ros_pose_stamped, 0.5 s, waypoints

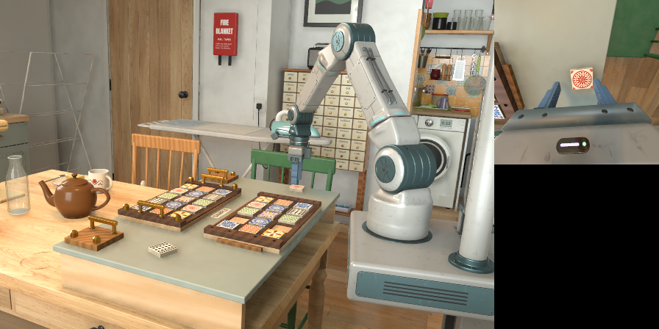R 357 -410 154, 0 0 -100, -8 -100 0, 64. Base. Camera 200 1093 556, 21 -95 -23, -97 -23 4
pose: {position: {x: 0.3574, y: -0.4105, z: 0.1542}, orientation: {x: -0.999, y: 0.040, z: 0.001, w: 0.001}}
gripper: {position: 0.0643}
base: {forward: 0.0000, left: 0.0000, turn_left: 0.000}

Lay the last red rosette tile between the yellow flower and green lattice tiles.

pose: {position: {x: 0.3559, y: -0.4227, z: 0.1490}, orientation: {x: -0.999, y: 0.037, z: 0.000, w: -0.001}}
